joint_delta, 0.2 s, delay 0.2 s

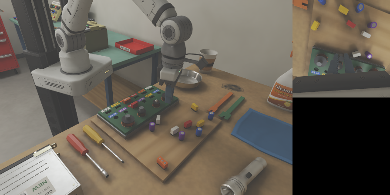R joints 18 34 88 0 57 -20, 620 -188 89, 1 -1 -100, 2 -100 1, 14. Torso joints 500. Camera 743 -713 443, -30 77 -55, 92 38 2

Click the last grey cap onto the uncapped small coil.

R505444603499457495486
